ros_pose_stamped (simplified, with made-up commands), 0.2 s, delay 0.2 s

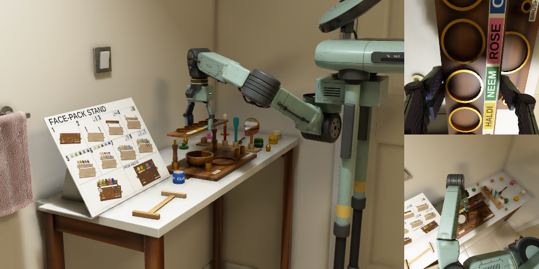R 640 121 948, -1 1 -100, -100 2 1, 73. Base. Camera -208 1742 1324, 45 -87 -22, -89 -46 0
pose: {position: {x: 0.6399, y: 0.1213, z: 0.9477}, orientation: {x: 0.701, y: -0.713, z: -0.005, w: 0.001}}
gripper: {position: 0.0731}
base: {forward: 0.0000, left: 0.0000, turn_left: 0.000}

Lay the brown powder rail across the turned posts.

pose: {position: {x: 0.6596, y: 0.1079, z: 0.9399}, orientation: {x: 0.700, y: -0.714, z: -0.002, w: -0.003}}
gripper: {position: 0.0646}
base: {forward: -0.0001, left: 0.0002, turn_left: 0.000}
